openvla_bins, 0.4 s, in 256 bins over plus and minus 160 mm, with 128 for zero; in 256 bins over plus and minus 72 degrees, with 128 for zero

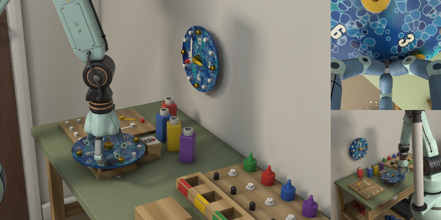R -160 135 1452, 0 91 41, 78 25 -57, 7, tips 0 -10 132, 9 8 133, -10 6 132. Base. Camera 779, 1 -91 -41

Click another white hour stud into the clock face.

128 124 123 128 128 128 39 128 127 128 128 129 129 128 129 129 128 128 128
